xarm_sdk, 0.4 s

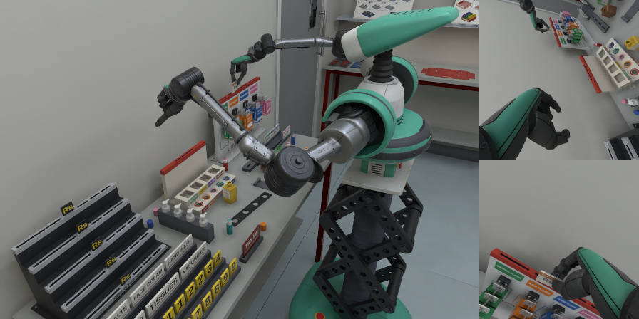R 657 -157 1170, 20 7 -98, 98 0 20, 0, tips 15 38 124, 24 52 126, 7 53 125, -10 43 56, -22 41 51. L 537 452 1249, 64 27 -72, -38 92 1, 24, tips 15 -20 124, 15 -74 126, 6 -43 74, -10 -40 66, -21 -39 59. Base. Camera -173 1158 1675, 46 -73 -51, -86 -52 -3
right.set_servo_cartesian([657.3, -157.4, 1169.7, 168.2, -3.7, 90.8])
right.set_gripper_position(0)
right.move_thumb(14.8, 38.1, 123.9)
right.move_index(23.7, 52.2, 125.6)
right.move_middle(6.5, 52.8, 125.1)
right.move_ring(-10.1, 43.1, 55.8)
right.move_little(-21.8, 41.5, 51.1)
left.set_servo_cartesian([536.5, 452.5, 1249.3, 179.5, 43.9, -157.9])
left.set_gripper_position(210)
left.move_thumb(14.6, -20.0, 124.1)
left.move_index(14.9, -74.1, 125.7)
left.move_middle(6.3, -43.4, 73.8)
left.move_ring(-9.8, -40.2, 66.1)
left.move_little(-21.5, -38.7, 59.3)
base.move(0.0, 0.0, 0.0)

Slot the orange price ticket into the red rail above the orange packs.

right.set_servo_cartesian([661.6, -158.2, 1167.3, 167.8, -3.7, 90.7])
right.move_thumb(16.8, 49.5, 119.7)
right.move_index(22.2, 46.1, 123.3)
right.move_middle(5.5, 46.5, 122.2)
right.move_ring(-10.3, 43.4, 55.5)
right.move_little(-21.1, 40.6, 51.9)
left.set_servo_cartesian([536.1, 452.3, 1249.7, 179.5, 43.9, -157.9])
left.set_gripper_position(213)
left.move_thumb(14.7, -19.9, 124.2)
left.move_index(15.3, -73.8, 125.0)
left.move_middle(6.3, -44.1, 73.5)
left.move_ring(-9.9, -40.5, 65.5)
left.move_little(-21.3, -38.6, 59.3)
base.move(0.0, -0.1, 0.0)
